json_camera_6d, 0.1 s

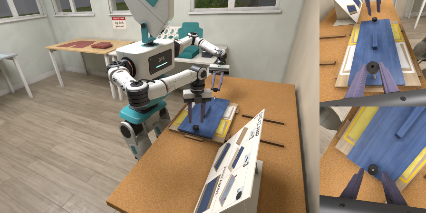R 186 70 1009, 6 86 50, 100 -5 -4, 49. L 365 -119 1285, -25 93 -28, -93 -14 35, 33. Base. Camera 679, -6 -86 -50
{"right": {"position": [0.186, 0.070, 1.009], "rotation": [0.010, -0.505, 0.863, 0.998, -0.046, -0.038], "gripper": 0.049}, "left": {"position": [0.365, -0.119, 1.285], "rotation": [-0.285, -0.346, -0.894, -0.926, -0.143, 0.350], "gripper": 0.033}, "base": [0.000, 0.000, 0.000]}

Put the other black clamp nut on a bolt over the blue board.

{"right": {"position": [0.188, 0.094, 1.023], "rotation": [0.039, -0.506, 0.862, 0.997, -0.033, -0.065], "gripper": 0.049}, "left": {"position": [0.366, -0.102, 1.297], "rotation": [-0.285, -0.340, -0.896, -0.929, -0.133, 0.346], "gripper": 0.000}, "base": [0.000, 0.000, 0.000]}
